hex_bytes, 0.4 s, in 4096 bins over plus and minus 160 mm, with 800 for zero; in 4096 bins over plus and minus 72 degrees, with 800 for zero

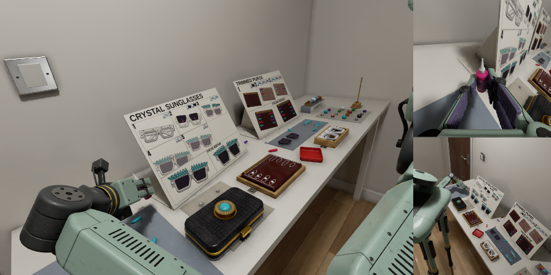R -201 312 433, 12 48 87, 93 -35 6, 20. Base. Camera 401, -4 39 92, 100 10 0

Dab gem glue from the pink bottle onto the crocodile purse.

92F416A048EF89C999E57800800800
